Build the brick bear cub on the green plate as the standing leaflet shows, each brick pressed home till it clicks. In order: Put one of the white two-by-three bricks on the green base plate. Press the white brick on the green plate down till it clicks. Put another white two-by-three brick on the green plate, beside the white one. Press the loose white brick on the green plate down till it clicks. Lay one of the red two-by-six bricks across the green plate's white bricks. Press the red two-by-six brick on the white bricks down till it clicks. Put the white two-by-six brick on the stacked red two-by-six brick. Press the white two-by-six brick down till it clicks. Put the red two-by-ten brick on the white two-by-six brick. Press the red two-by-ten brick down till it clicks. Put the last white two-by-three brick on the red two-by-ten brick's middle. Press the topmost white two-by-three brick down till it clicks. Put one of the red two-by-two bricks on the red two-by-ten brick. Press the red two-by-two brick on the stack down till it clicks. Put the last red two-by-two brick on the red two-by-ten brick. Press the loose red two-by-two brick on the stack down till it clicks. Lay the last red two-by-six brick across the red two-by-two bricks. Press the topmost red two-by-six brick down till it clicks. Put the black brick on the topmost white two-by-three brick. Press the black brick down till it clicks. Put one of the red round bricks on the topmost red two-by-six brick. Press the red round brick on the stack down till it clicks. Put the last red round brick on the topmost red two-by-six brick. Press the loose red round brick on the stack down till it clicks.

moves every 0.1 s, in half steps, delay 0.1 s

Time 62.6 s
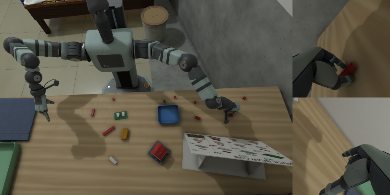C565 R365718337500600495501495400061t513489603i513589604m505537562r491533555e322677413 L613757347505600501403505475007t513475604i513446605m505464560r492466553e544687386

Lt500497499i500503499m500500497r500500498
Lr500500498
L497494501m500500498r500500498
L495480502500504500500i500502500m500499498r500499498
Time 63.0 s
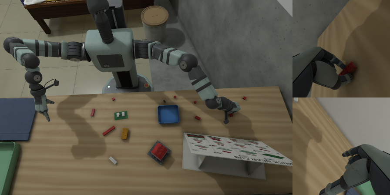C565 R365718337500600495501495400061t513489603i513589604m505537562r491533555e322677413 L613757347505600501403505475005t513473603i513447604m505464557r492466552e544687386

L488462503500510500500
L462452504501518498500t500498500
L433454505501526498500t500497500
L407470504500530500500i500503499e505444563
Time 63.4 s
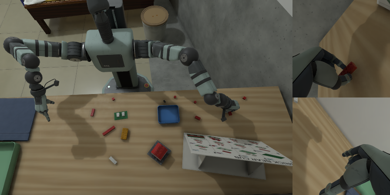C565 R365718337500600495501495400061t513489603i513589604m505537562r491533555e322677413 L605749346505600501401505488006t513473604i513447605m505463555r492465550e544676395

L394486502500530500500e504458555
L389496500500530500500t500497499
L389500500500530500500
L388502502502530501500
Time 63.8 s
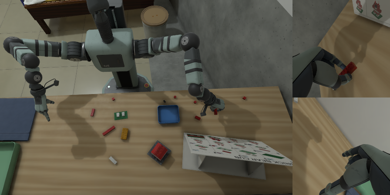C565 R365718337500600495501495400061t513489603i513589604m505537562r491533555e322677413 L585747346506600499400506508005t513473604i513448604m505463555r492465550e544670403

L388500502502530501500
L389500500501530503500
L389500500501530503500e482482500
L389500500500530500500e478482494
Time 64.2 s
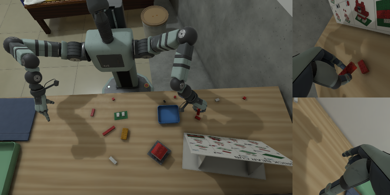C565 R364718337500600495501495400061t513489603i513589604m505537562r491533555e322677413 L558747346505600498406505533005t513473604i513448604m505463555r492465550e540663407

L389500500500530500500
L388500502502532501500
L388500502501530503500
L389502500499530502500
